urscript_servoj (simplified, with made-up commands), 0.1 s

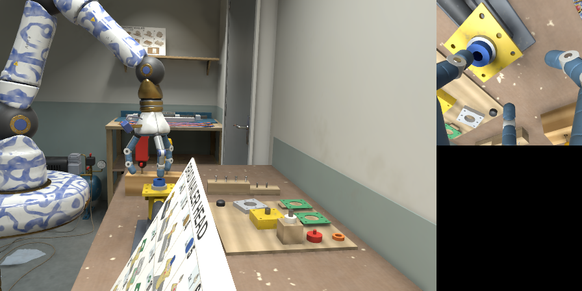R joints -37 11 -47 123 5 46 -124, 418 -58 165, 4 -8 -100, -35 93 -9, 92, tips 0 -54 147, 46 27 147, -47 27 147. Torso joints 573. Base. Camera 455 -981 400, 14 97 -18, 99 -14 3
servoj([-0.6407, 0.2006, -0.8159, 2.1515, 0.0954, 0.8033, -2.1574])
rq_move(90)
set_thumb([0.000, -0.054, 0.147])
set_index([0.046, 0.027, 0.147])
set_middle([-0.047, 0.027, 0.147])
set_torso([0.573])
set_base([0.000, 0.000, 0.0000])

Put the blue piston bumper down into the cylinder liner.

servoj([-0.6609, 0.2067, -0.8072, 2.1760, 0.0873, 0.7749, -2.1245])
rq_move(89)
set_index([0.046, 0.028, 0.146])
